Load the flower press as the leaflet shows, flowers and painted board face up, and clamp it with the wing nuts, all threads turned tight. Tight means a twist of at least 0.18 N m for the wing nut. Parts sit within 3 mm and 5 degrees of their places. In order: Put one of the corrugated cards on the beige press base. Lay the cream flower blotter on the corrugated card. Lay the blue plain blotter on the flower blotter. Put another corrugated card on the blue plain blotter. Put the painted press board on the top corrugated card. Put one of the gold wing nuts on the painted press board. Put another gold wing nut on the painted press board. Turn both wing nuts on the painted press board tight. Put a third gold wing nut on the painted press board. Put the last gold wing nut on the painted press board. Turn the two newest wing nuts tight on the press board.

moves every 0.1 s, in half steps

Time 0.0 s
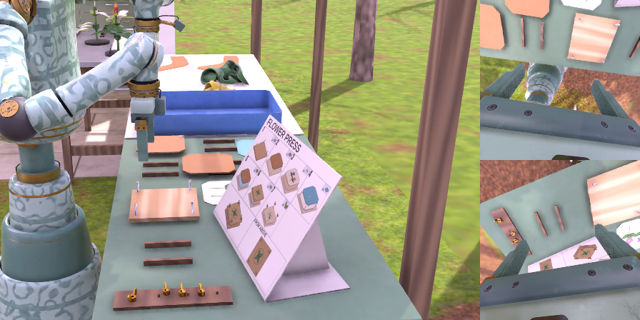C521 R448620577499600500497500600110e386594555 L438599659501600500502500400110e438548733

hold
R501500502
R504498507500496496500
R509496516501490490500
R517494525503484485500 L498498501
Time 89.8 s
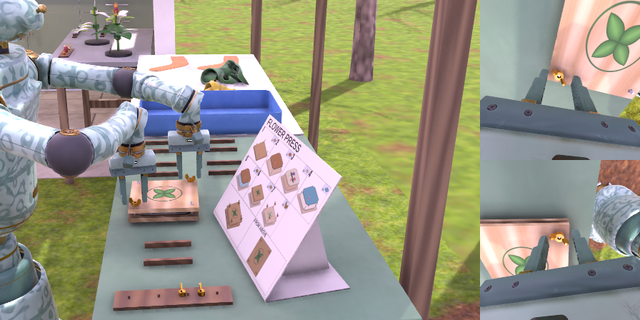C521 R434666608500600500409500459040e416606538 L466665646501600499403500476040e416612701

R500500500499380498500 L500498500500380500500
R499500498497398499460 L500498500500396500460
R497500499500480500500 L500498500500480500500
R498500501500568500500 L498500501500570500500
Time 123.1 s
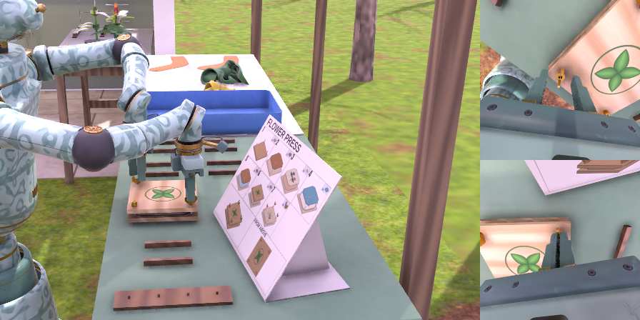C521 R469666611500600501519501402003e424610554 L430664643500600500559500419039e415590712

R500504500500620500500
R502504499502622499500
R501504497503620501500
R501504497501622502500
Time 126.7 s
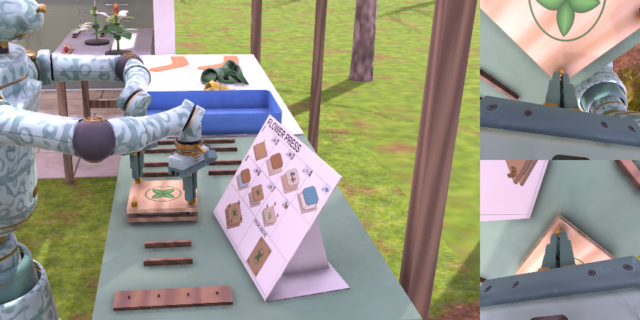C521 R469666612501600500435501424003e424604554 L430664643501600500418501443003e415604714

R501498497500622500500 L497502502501620502500
R501498497503622501500 L497502502501620502500e497546499
R501498497503620501500 L497502502501620502500
R499498498500622500500 L496502500501622502500
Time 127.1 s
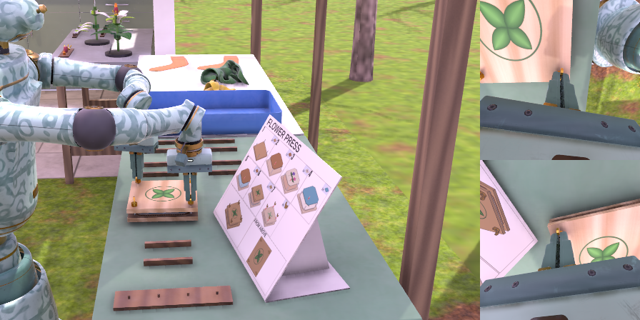C521 R469666612501600500400501503003e425599555 L430664643500600500404500528003e415613714

R499498498500622500500e501468509 L496502500500622500500
R499498498500606500537 L497502499500604500537
R499498498500522500500 L497502499500522500500e496514498
R499498498500432500500 L497500499500432500500
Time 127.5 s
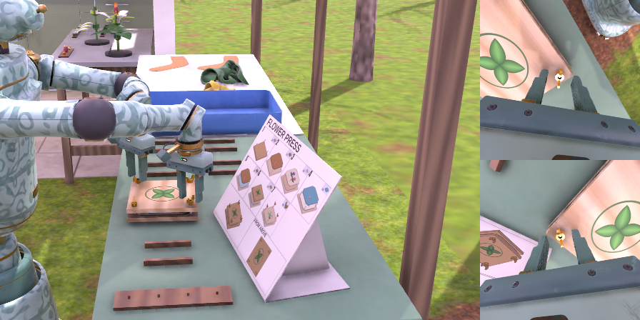C521 R469666611501600500409501542040e425594556 L430664643500600500422500563040e414619714

R499500498500388500500 L498500501500388500500
R500500500499380498500 L500498500500382500500
R498500501499380498500e500522496 L500498500500380500500e505462501
R498498501497380499500 L500498500500380500500
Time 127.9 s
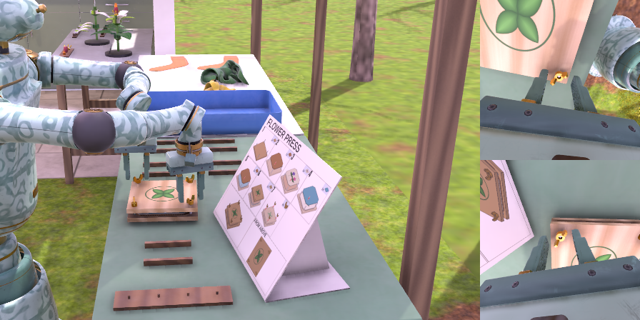C521 R469666611501600500410501456040e424600555 L430665643500600500402500480040e415611714

R498498501497378499500 L498498501500378500500
R500500500500380500500 L500498500500380500500e502462499
R499500498500380500500 L499498498500380500500
R499500498499382498500 L500498500500382500500
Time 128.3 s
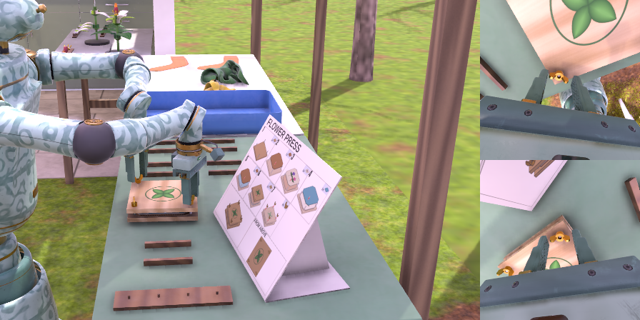C521 R469666611500600501479501402040e424606554 L430664643500600501455501411040e416602714

R498500501499382498500 L498498501500382500500
R498498501499380498500 L498498501500380500500e499464494
R498498501499380498500 L500498500500380500500
R500500500497396499460 L500498500499396498460
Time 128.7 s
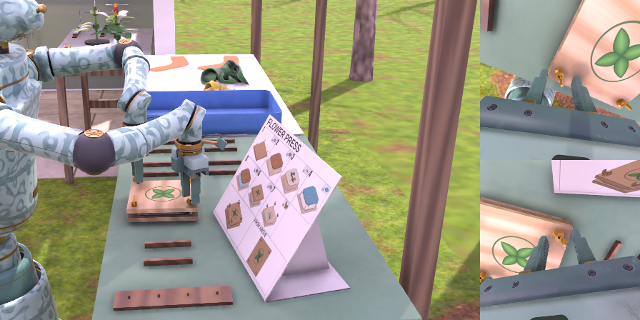C521 R469666611500600500562500421040e424612554 L430665643500600501540500409038e415593713

R498500501500480500500e501496502 L500498500499482498500
R498498501500568500500 L497498499500570500500
R500498500502612499500 L497498499501612502500
R500498500503622501500 L497498499500620500500
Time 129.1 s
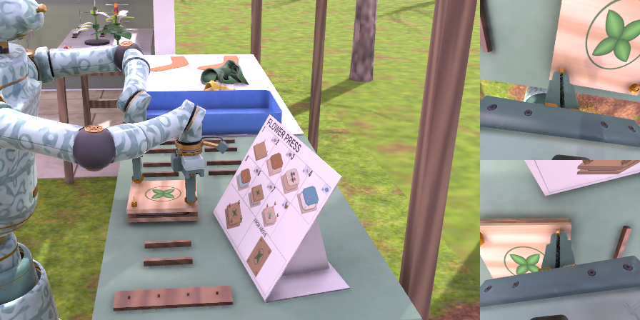C521 R469666611501600501519500402003e424609554 L430664643500600501494501400003e415595713

R500498500503622501500 L498500501498620501500e502548511
R498498501500620500500 L498500501501620502500
R500498500500620500500 L498500501501620502500
R500498500502618499500 L497500499501620502500
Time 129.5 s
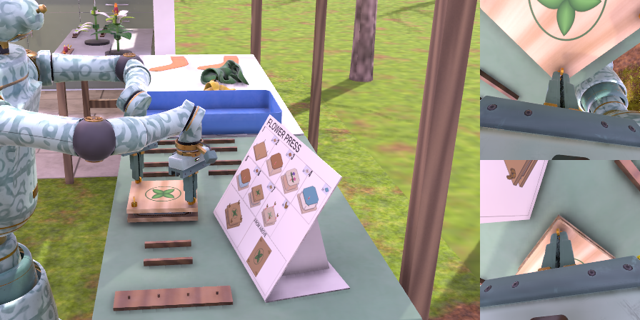C521 R469666611501600500435501424003e424604554 L430664643500600500418500443003e416604715

R500498500502620499500e500468504 L497500499500620500500e497544499
R500498500503620501500 L497500499500620500500
R500498500503618501500 L497500499501618502500
R500498500503620501500 L497500499501620502500e495542496
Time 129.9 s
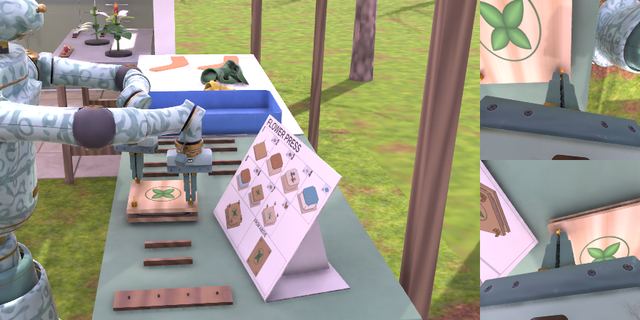C521 R469666611501600500400501503003e425598555 L430664643500600501404500528003e415613714

R500498500502620499500 L497500499500620500500
R500498500502604499537 L497500499500606500537
R500498500500520500500 L497500499500522500500
R498498501500432500500e500510496 L497500499500432500500e502482503
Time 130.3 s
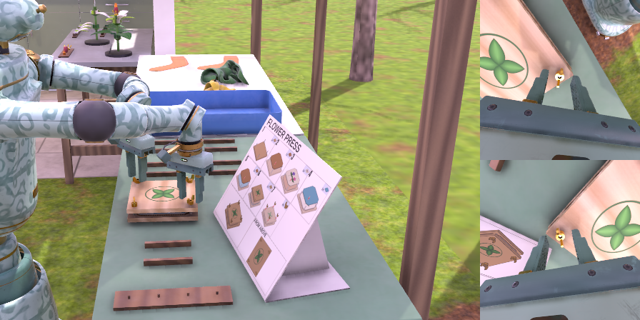C521 R469666611501600500409501542040e425595556 L430664643501600500423500564040e414619714

R497500499500388500500 L498498501500386500500
R499498498499380498500 L498498501500378500500
R499500498499382498500 L500498500500380500500
R498500501497378499500 L500498500500380500500e503464501
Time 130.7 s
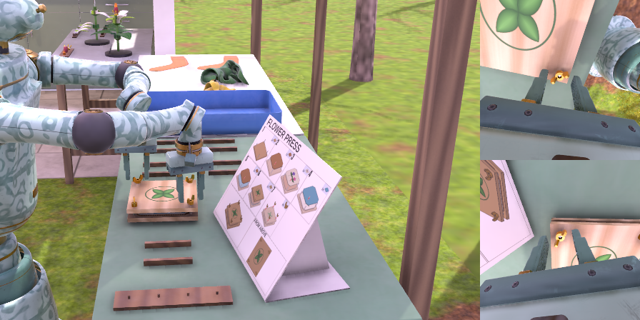C521 R469666611501600500410501456040e424600555 L430664643500600501402501480040e415610714

R498500501497378499500 L500498500500380500500
R498498501499380498500 L498498501500380500500
R499498498500380500500 L497498499500380500500
R500500500498382501500e500520500 L499498498500382500500e501464497
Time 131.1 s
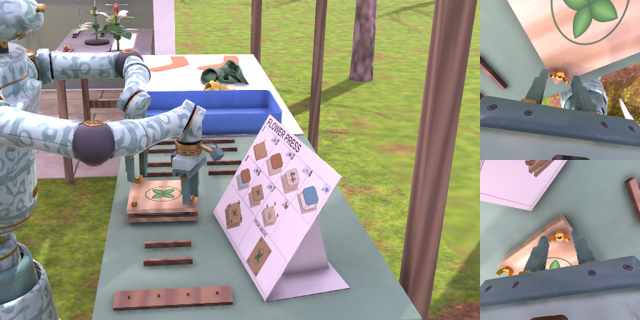C521 R469666611500600501479501402040e424606554 L430664643500600501455501411040e416601714

R498500501499382498500 L500498500500382500500
R498500501499380498500 L500498500500378500500
R499498498499382498500 L497496499499380498500
R497498499498388501500 L498498501499388498500
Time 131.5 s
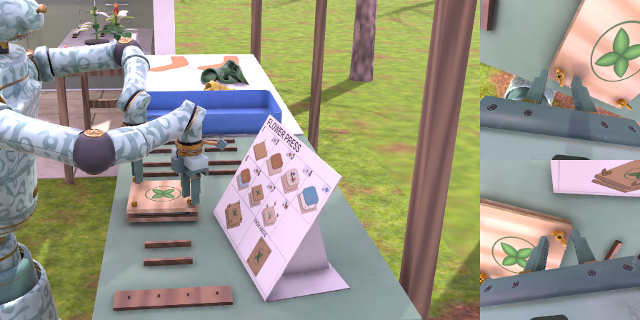C521 R469666611500600500562500422040e424611554 L430664643501600500542500409040e415593712

R498498501500430500500 L500498500500432500500
R501500502500474500500 L500498500500476500500
hold
R498498501
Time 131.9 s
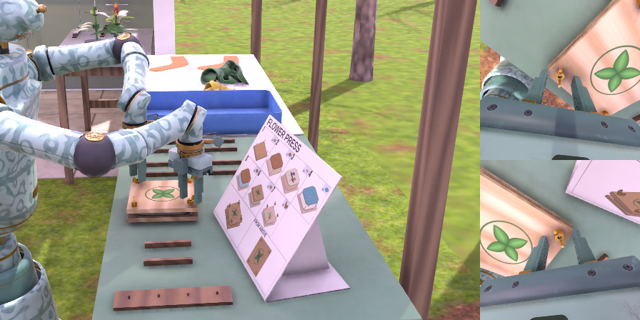C521 R469666611500600500578500437040e424613555 L430664643500600500559500419040e415589712

hold
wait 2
R497498499
hold
hold
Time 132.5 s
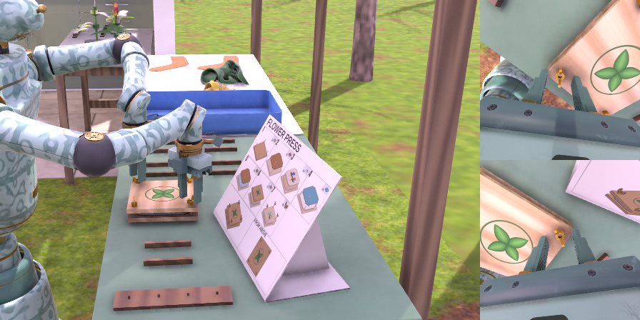C521 R469666611500600500577500437040e424613555 L430664643500600500559500419040e415589712

hold
R500500500500550500460 L498500501500550500460e502526508
R500500500502600499500 L498500501500600500500
R498498501502620499500 L498500501500618500500
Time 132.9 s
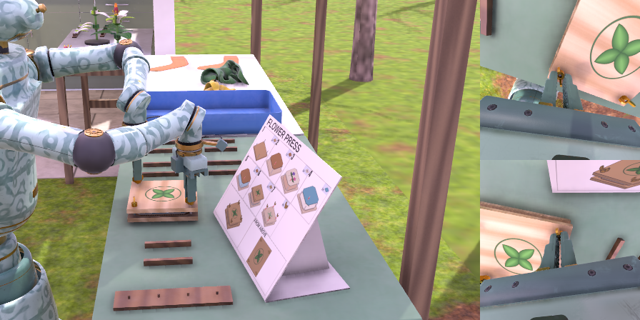C521 R469666611500600501540500408003e424611554 L430664643501600500516500401003e415594713

R499498498500620500500 L500500500500620500500
R499498498500620500500e502468499 L497500499501620502500
R499498498500620500500 L497500499501622502500
R499498498503618501500 L497500499500620500500e499546503
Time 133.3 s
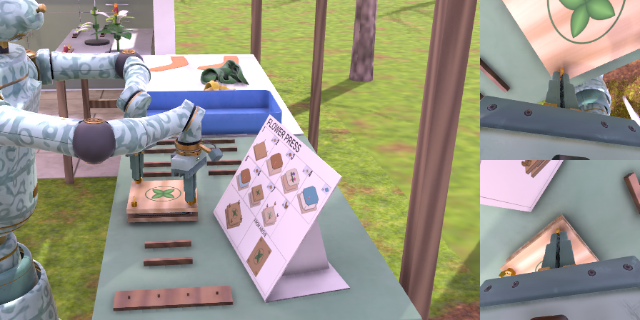C521 R469666611501600500453501412003e424605554 L430664643500600500432500427003e416602714

R499498498503622501500 L497500499500620500500
R499498498501618502500 L497502499500618500500
R499498498500620500500 L497502499501620502500
R499498498500620500500e501468506 L497502499501620502500e495544496
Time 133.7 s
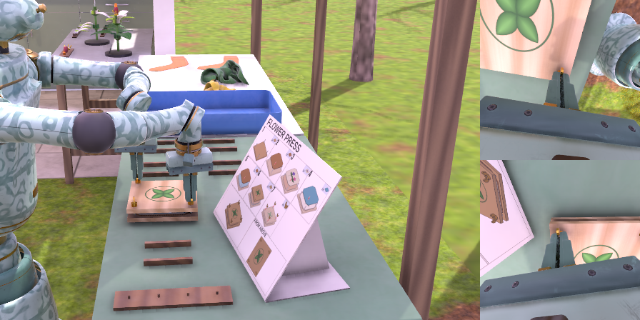C521 R469666611501600500402501481003e424600555 L430664643500600500400500506003e415611715

R499498498500620500500 L497502499500620500500
R499498498502622499500 L497502499500622500500
R499498498502602499537 L496502498501604502537
R499498498500522500500 L496502498500522500500e498512497
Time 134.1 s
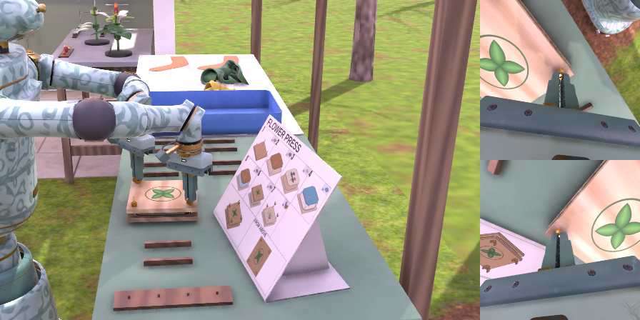C521 R469666611501600499416501554017e425594556 L430664643500600501432500574020e414618714

R499498498500430500500 L496502498500430500500
R498498501500388500500 L498498501500388500500
R498500501500380500500e499522494 L500498500500380500500e506462506
R498500501499380498500 L500498500499380498500
